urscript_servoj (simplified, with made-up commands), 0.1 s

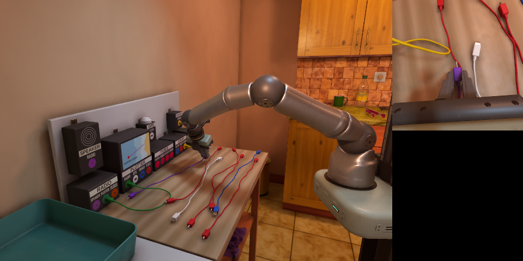R joints -17 60 -55 83 18 61 92, 564 -249 38, -27 -42 -86, -84 54 0, 14. Torso joints 503. Base. Camera 569 856 454, 3 -96 -26, -100 -3 -1
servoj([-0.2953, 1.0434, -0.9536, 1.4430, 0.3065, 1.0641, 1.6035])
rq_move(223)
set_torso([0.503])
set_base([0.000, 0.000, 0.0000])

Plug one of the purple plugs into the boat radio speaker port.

servoj([-0.3468, 0.9488, -0.9810, 1.6221, 0.2700, 0.9578, 1.5327])
rq_move(255)
set_base([0.000, 0.000, -0.0006])
